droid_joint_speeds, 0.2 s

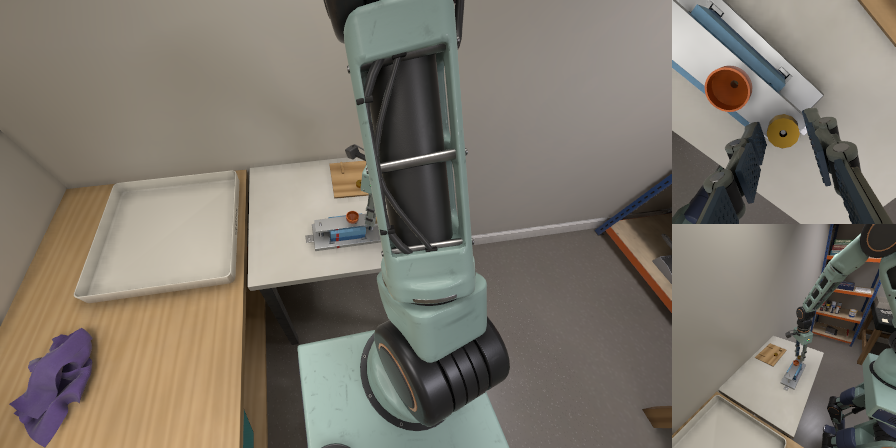R joints -15 32 -28 123 28 32 91, 421 -63 90, -1 0 -100, 83 -56 -1, 38. Torso joints 409. Base. Camera -10 122 713, 55 -10 -83, -19 -98 0

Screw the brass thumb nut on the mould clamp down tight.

[0.48, -0.08, 0.55, -0.04, -0.54, -0.05, -1.75, 0.72, 0.000, 0.000, 0.000, 0.00]
